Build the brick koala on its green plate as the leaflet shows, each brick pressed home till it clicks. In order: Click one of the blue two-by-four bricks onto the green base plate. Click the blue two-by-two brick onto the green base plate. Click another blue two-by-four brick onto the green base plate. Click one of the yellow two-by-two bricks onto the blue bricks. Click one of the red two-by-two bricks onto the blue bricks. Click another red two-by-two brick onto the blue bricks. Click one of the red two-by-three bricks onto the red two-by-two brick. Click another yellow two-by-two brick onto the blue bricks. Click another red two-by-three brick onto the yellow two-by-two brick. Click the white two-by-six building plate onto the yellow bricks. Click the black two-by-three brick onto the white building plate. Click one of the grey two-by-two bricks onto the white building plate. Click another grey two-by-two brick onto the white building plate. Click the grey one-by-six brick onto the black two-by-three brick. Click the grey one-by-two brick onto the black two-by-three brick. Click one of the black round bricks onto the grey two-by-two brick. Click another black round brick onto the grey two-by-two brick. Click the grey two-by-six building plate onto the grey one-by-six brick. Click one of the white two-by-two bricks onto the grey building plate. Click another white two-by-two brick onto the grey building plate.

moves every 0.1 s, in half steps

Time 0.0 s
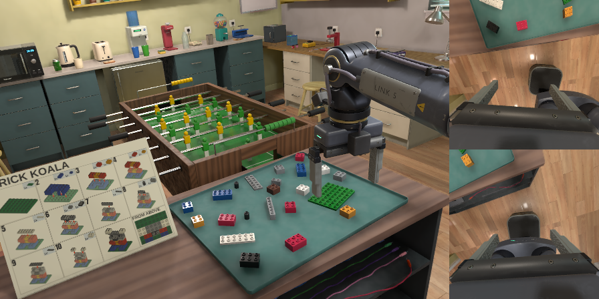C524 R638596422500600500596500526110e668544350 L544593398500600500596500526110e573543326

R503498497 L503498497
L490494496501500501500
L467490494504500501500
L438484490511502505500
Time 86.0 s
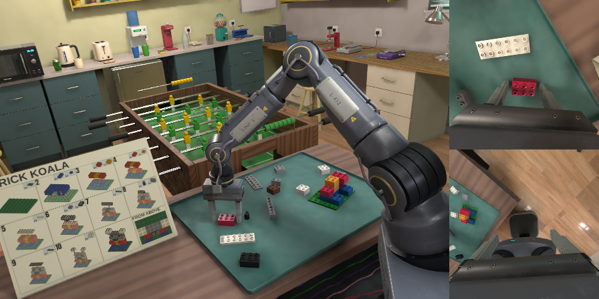C524 R656568466500600500596500472110e645516389 L481657470500600500402500520064e540546465

hold
hold
L503498497500500500460
L503498497500500500460
L500498498500500500460
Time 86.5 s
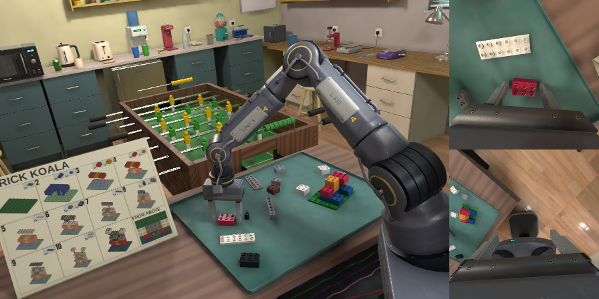C524 R656568466500600500596500472110e645516389 L481657469500600500402500520064e540546465

hold
L500498498500500500460
L502498498500500500460
L502498498500500500490
L503498497500500500490
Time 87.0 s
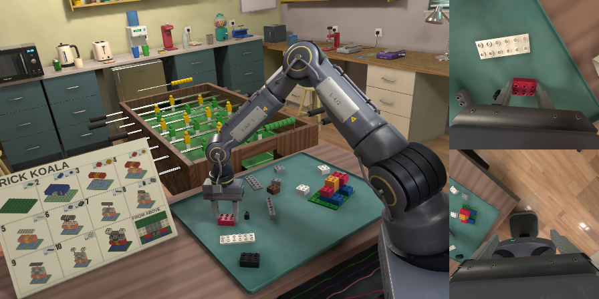C524 R656568466500600500596500472110e645516389 L481657469500600500402500521046e540547465

L501498496500500500490
hold
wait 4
L502476498
L508452500
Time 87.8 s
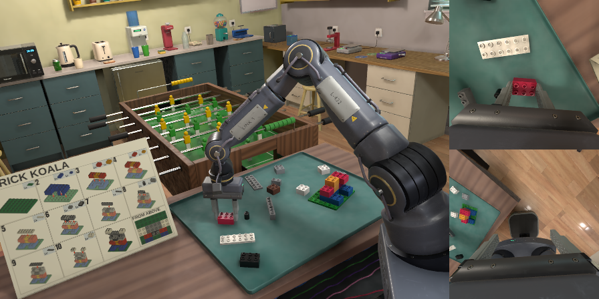C524 R656568466500600500596500472110e645516389 L481656469500600500402500521046e540546465

L536438506500504500500
L567440513500510500500
L593454516500518500500
L603470516500522500500e567450474
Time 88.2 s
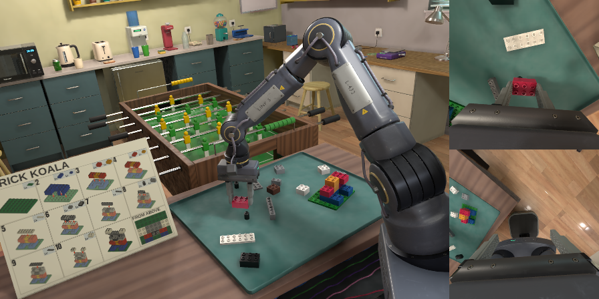C524 R656568466500600500596500472110e645516389 L493645472499600500404499527046e551534460

L608478520500524498500
L606480519500522498500
L606480519500522500500
L611480518500524500500
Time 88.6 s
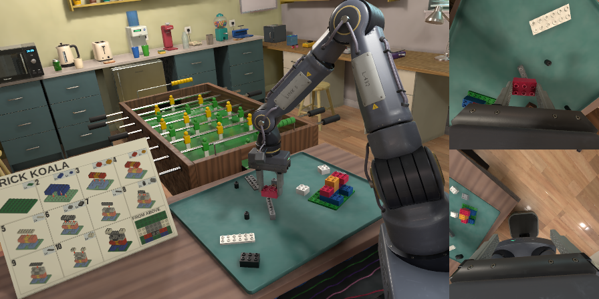C524 R656568466500600500596500472110e645516389 L518640477499600500410499545046e564525453

L608478520500524500500
L610478520500524498500
L610482520500524498500
L606488519500522500500
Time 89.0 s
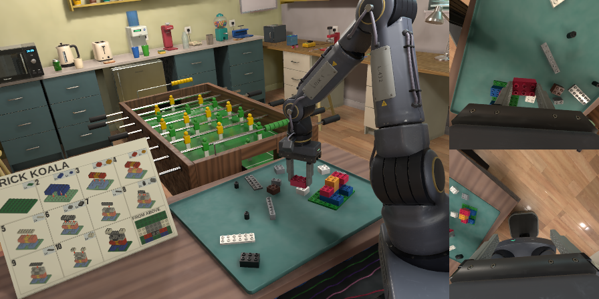C524 R656568466500600500596500472110e645516389 L538637481500600500418500558046e576520445

L604498519500520500500
L599508518500516500500
L575512512500510498500
L551512509
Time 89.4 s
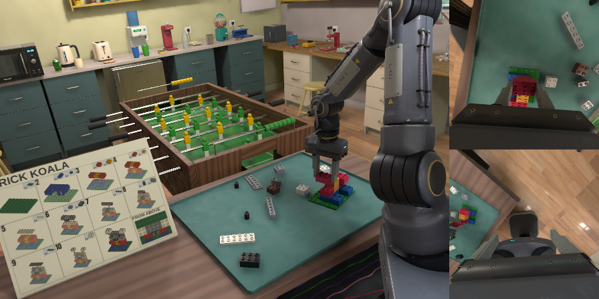C524 R656568466500600500596500472110e644516389 L558638485500600500426500567046e587519443

L526508504500502498500
hold
hold
hold
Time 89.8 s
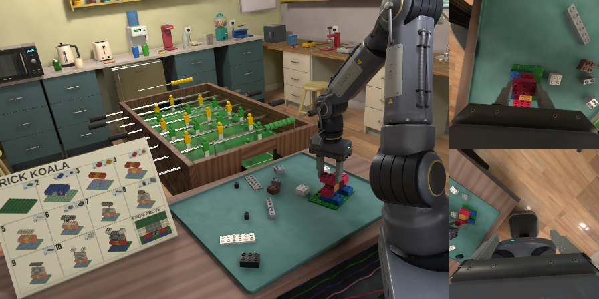C524 R656568466500600500596500472110e644516389 L560639485500600500426500568046e588520444

hold
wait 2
L500510498
L502520498
L502526498
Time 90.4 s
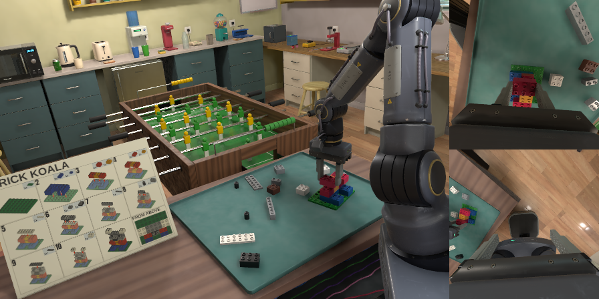C524 R656568466500600500596500472110e645516389 L561642486500600500426500568046e588521446

L504522501
L502514500
L502506498
L502502498
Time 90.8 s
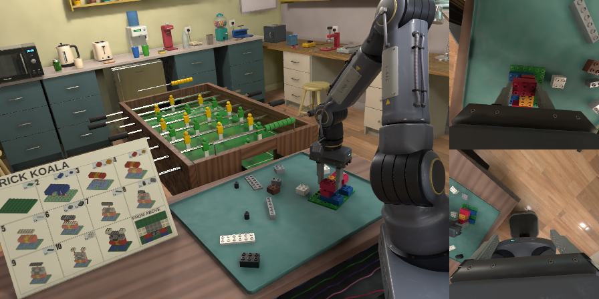C524 R656568466500600500596500472110e645516389 L561645486500600500426500568046e588522449

L500504498
L500508498
L500512498
L500516498
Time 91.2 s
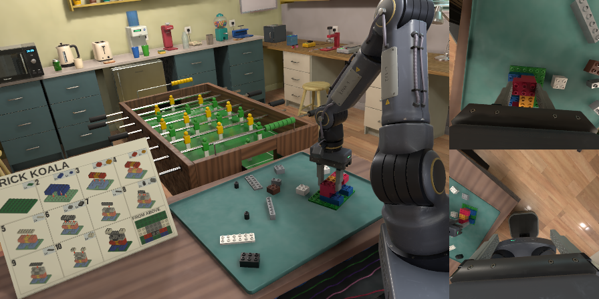C524 R656568466500600500596500472110e645516389 L561646486500600500426500568046e587523450

L500516498
L500516498500500500500
hold
hold
L500508498500500500510
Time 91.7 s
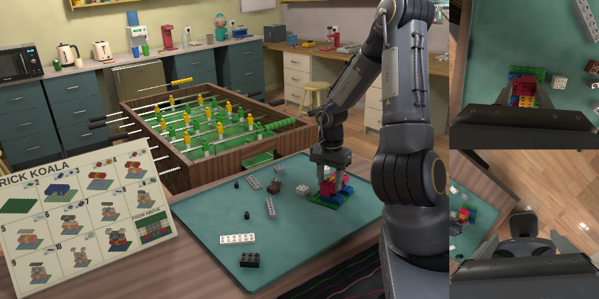C524 R656568466500600500596500472110e644516389 L561646486500600500426500568046e587523451

L500500498
L500498498
hold
hold
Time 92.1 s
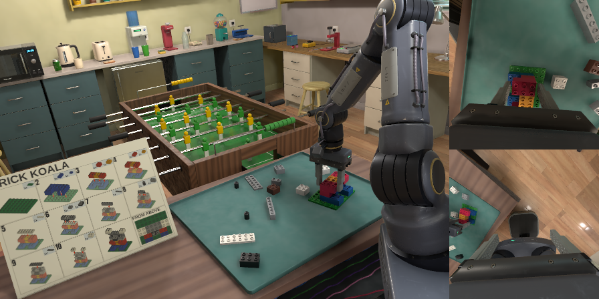C524 R656568467500600500596500472110e645516389 L561646486500600500426500568056e588523450

hold
L501498496
hold
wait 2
L500476498
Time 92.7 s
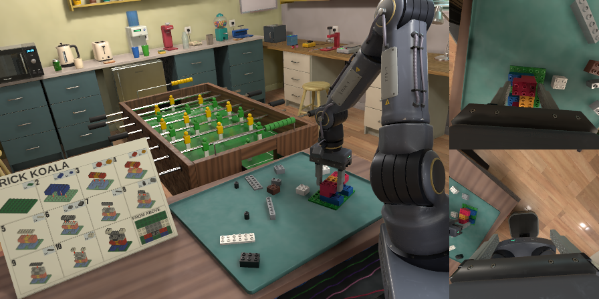C524 R656568466500600500596500472110e645516389 L561646486500600500426500568056e588523450

L495456495
L467456481500506500500
L434472463500514500500
L412490452500524500500
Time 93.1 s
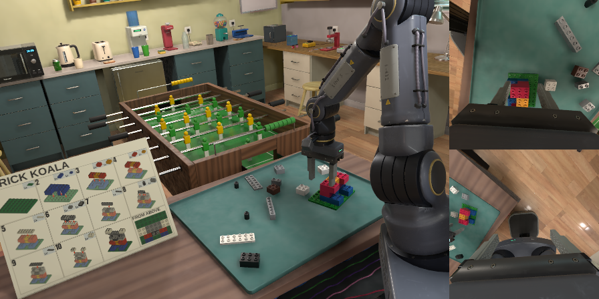C524 R656568466500600500596500472110e645516389 L552639481500600500431500572056e583519443

L406502451500530500500
L405508448500536502500
L403508448500536502500
L403508446500536502500
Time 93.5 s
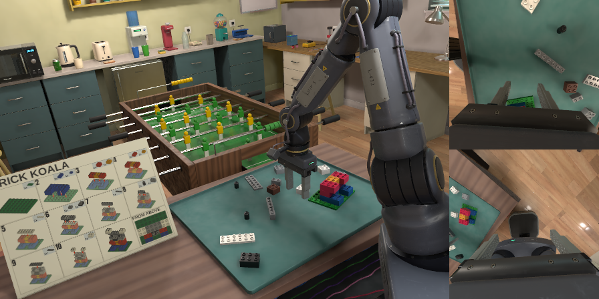C524 R656568466500600500596500472110e645516389 L531640471500600500451500587056e567518440

L403506448500536500500
L405506448500536500500
L405506448500536500500
L405510446500536502500
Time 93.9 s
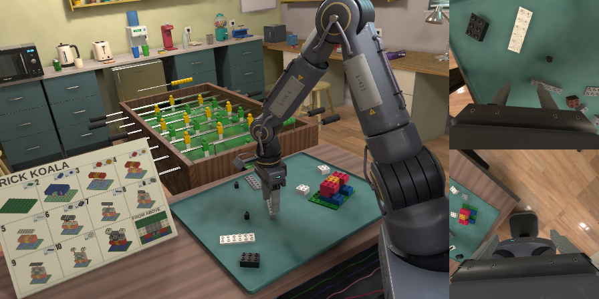C524 R656568466500600500596500472110e645516389 L511642460501600500475500597056e554520438

L403512446500536502500
L409518449500532500500
L418522453500526500500
L437522462500516502500
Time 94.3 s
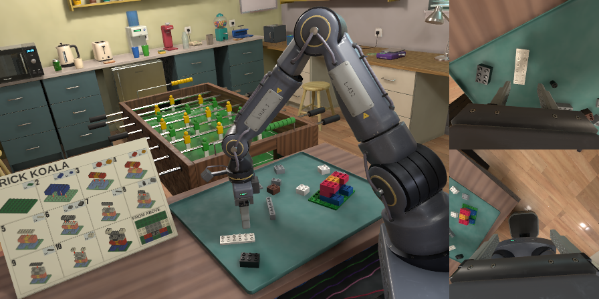C524 R656568466500600500596500472110e645516389 L493646451500600500496500600056e543526442

L457518474500508502500
L478510487
hold
hold
hold
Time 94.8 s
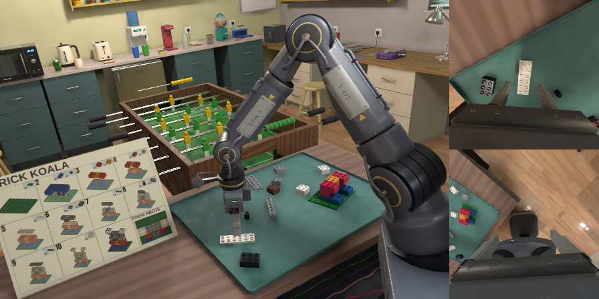C524 R656568466500600500596500472110e645516389 L488648449500600500498500600056e538529443

L500510498500500500492
L500524498
L500534498
L500536500
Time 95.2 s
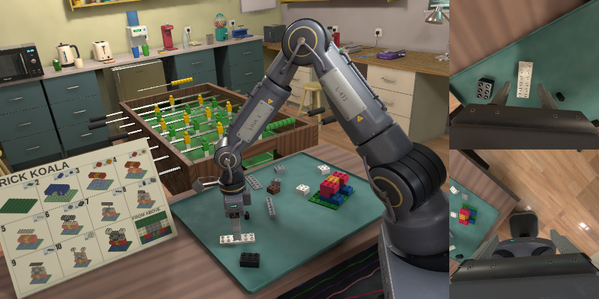C524 R656568466500600500596500472110e645516389 L488653449500600500498500600053e536532446

L500534498
L500528498
L500516498
hold
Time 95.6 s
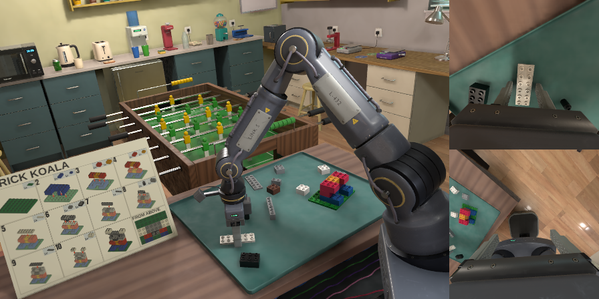C524 R656568466500600500596500472110e645516389 L488659449500600500498500600048e533536448

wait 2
L502498498500500500460
L502498498500500500460
L502498498500500500460
L501498496
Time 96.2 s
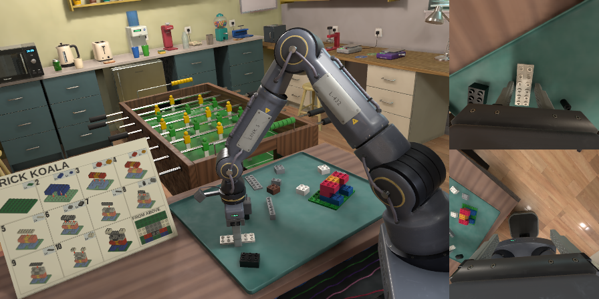C524 R656568466500600500596500472110e645516389 L488659449500600500498500600044e533536448

L501498496502500500460
L500498498502500500469
L500498498500500500500
hold
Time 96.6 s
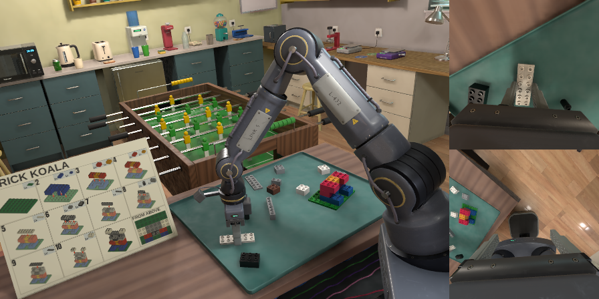C524 R656568466500600500596500472110e645516389 L488659449500600500498500600030e533536448

hold
hold
L506474501
L515452505500498500500
L546448524500492500500
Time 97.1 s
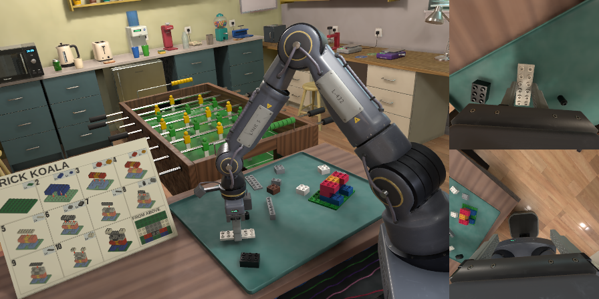C524 R656568466500600500596500472110e645516389 L489654450500600500498500600030e536532446

L579460542500482500500
L597468554500474500500
L599472554500468500500
L599474554500466500500
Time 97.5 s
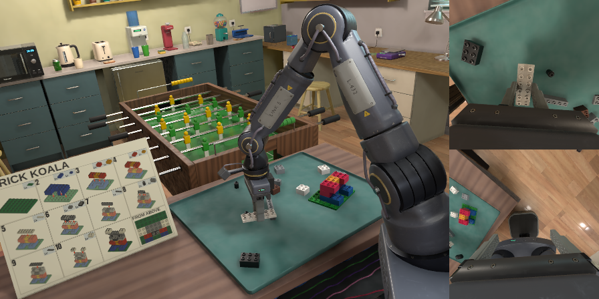C524 R656568466500600500596500472110e645516389 L504648458500600500484500599030e549524444

L602472557500464500500e572476499
L600472557500466500500e573480502
L604472558502464498500e577484503
L601474555502464498500e578488501
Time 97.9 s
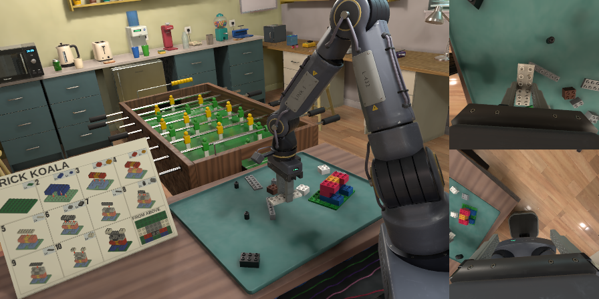C524 R656568466500600500596500472110e644516389 L528642472500600500457500590030e565520444

L603472555500466500500e582494502
L602474557500466500500e587500505
L602478557500466500500e589506507
L599492554500468498500e581514514
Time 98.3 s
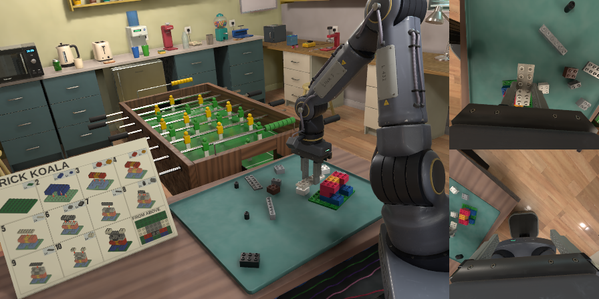C524 R656568466500600500596500472110e644516389 L546637482500600500438500579030e583520445

L593504551502474498500e572518518
L575512539502484500500
L550514525500494500500
L524508511500498498500
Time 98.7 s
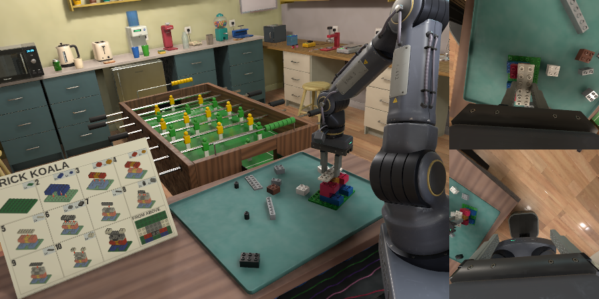C524 R656568466500600500596500472110e645516389 L564639493499600500427500568030e595523448

L507502504
hold
hold
hold
hold
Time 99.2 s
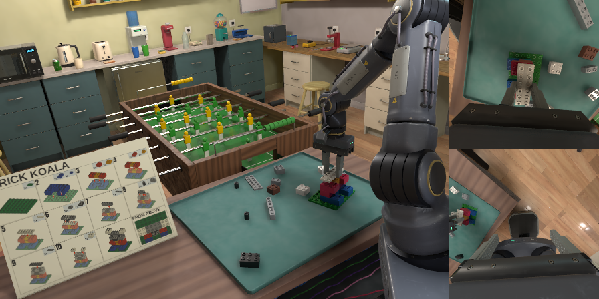C524 R656568466500600500596500472110e645516389 L565639493500600500426500568030e595524449

hold
L502506498
L502512498
L500512498
L500506498
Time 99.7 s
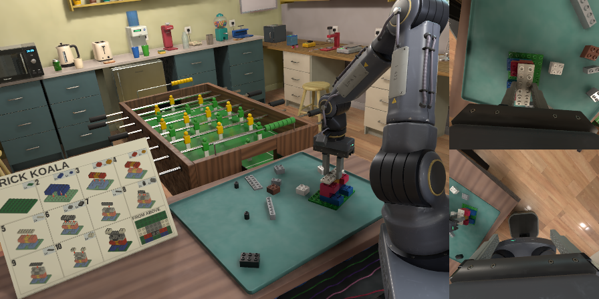C524 R656568466500600500596500472110e645516389 L565642493500600500426500568030e595525450

L500502498
L500504498
L500512498
L501522496
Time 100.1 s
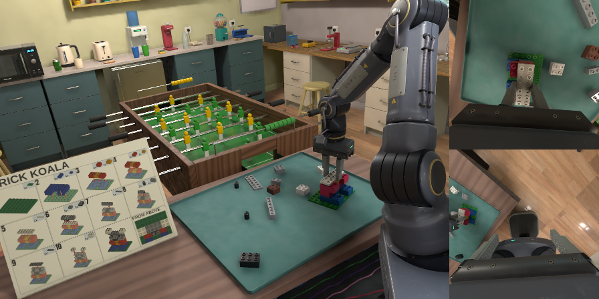C524 R656568466500600500596500472110e645516389 L565642493500600500426500568030e595525451

L500530498
L500532498
L501532496
hold
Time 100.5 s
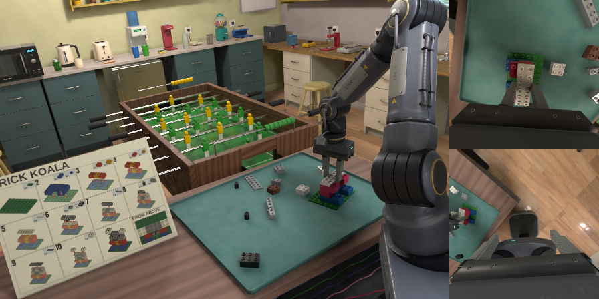C524 R656568466500600500596500472110e644516389 L565643493500600500426500568031e595526452

hold
R498500502 L498502502500500500500
hold
hold
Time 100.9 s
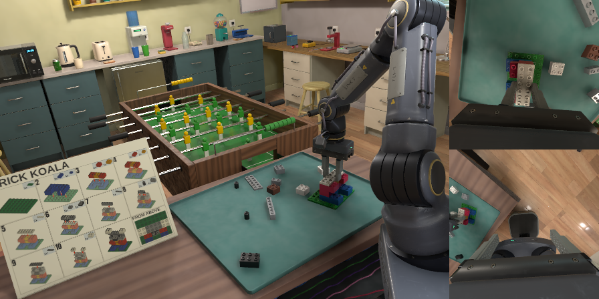C524 R656569466500600500596500472110e644517389 L565643494500600500426500568031e595526452

hold
hold
hold
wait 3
L501486496500500500517
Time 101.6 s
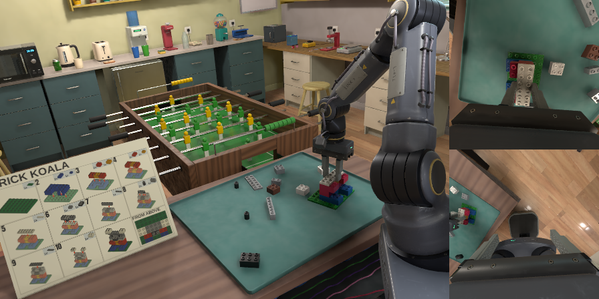C524 R656568466500600500596500472110e644516389 L565643494500600500426500568031e595526452

L501472496
L500474498
hold
hold
L500498498
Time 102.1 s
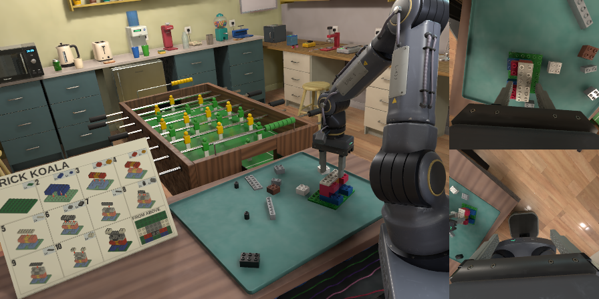C524 R656568466500600500596500472110e645516389 L565640494500600500426500568048e595524449

hold
hold
hold
L499476496
L490456490500502500500
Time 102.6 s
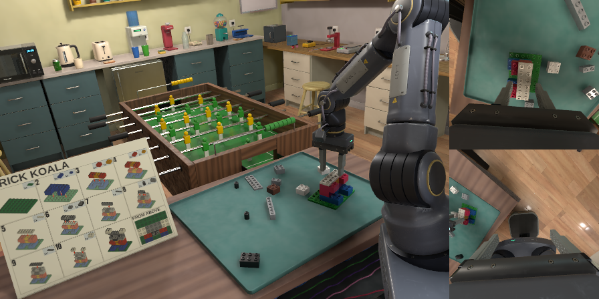C524 R656568466500600500596500472110e644516389 L565638494500600500426500568048e595523448

L462464467500508500500
L433486442500516500500
L415500430500526500500
L412504425500536500500
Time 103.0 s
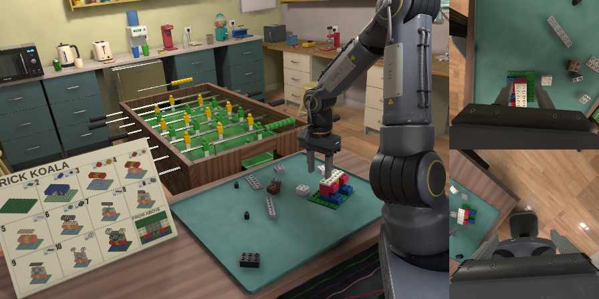C524 R656568466500600500596500472110e644516389 L550634482501600500437500578048e585518441

L412506425500540500500
L413506428500540502500
L414508426500538502500
L419508423500538500500
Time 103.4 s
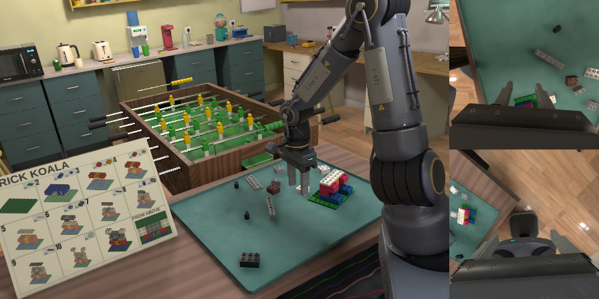C524 R656568466500600500596500472110e644516389 L534635469501600500458500591048e567515433

L421506419500540500500
L424506416500540502500
L431508413500538502500
L431508411500538502500
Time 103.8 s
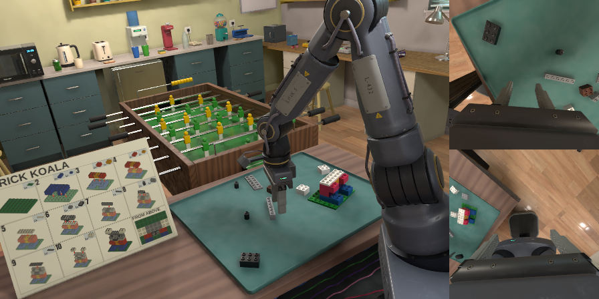C524 R656568466500600500596500472110e644516389 L516637450501600501489499599048e554515422

L433510412500538500500
L435512414500538500500
L436518418498534502500
L437522423498528502500
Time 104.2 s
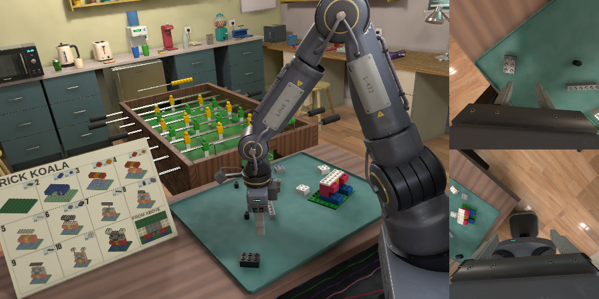C524 R656568466500600500596500472110e645516389 L503641433501600500514500599048e549518427

L448524437500518500500
L461520453
L479512473500504502500
L492504488
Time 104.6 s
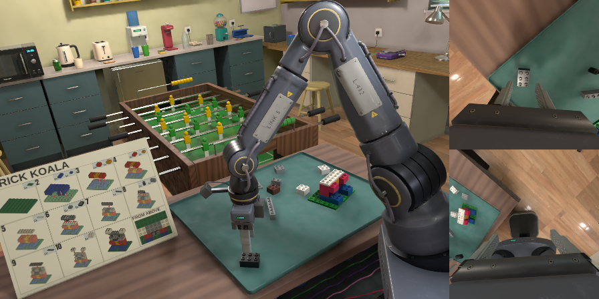C524 R656568466500600500596500472110e645516389 L496644425501600500520499598048e542523434

hold
hold
L500516500500498500500
L500534500
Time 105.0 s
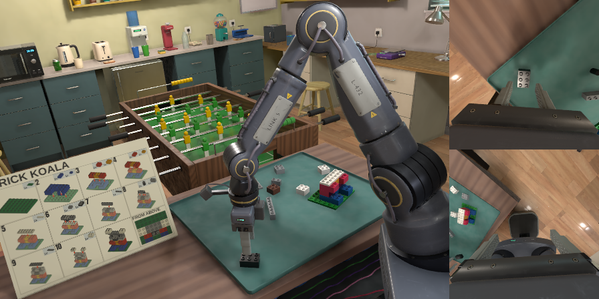C524 R656568466500600500596500472110e645516389 L495647425501600500519500598048e541524435

L500542500500498500500
L500538500
L500522498
hold
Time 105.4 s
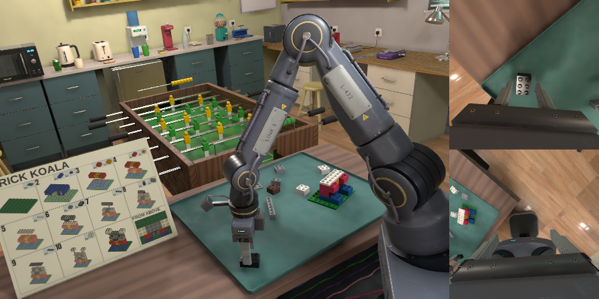C524 R656568466500600500596500472110e645516389 L495653426501600500519500598048e535529439

hold
hold
L503514497
L503526495
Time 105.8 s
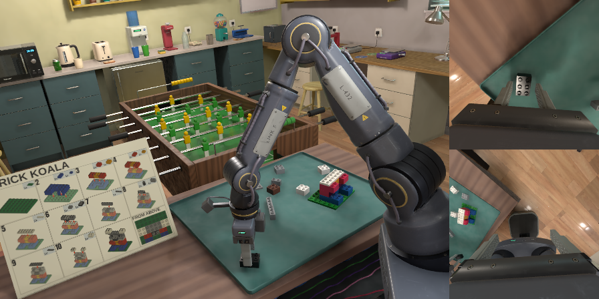C524 R656568466500600500596500472110e645516389 L495656425501600500519500598048e534530440

L503522495500498502500
hold
hold
hold
L500498498500500500460
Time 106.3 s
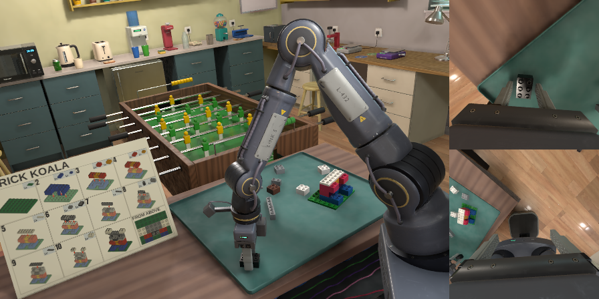C524 R656568466500600500596500472110e645516389 L495657425500600500518500598048e533531440

L500498498500500500460
L500498498500500500460
hold
hold
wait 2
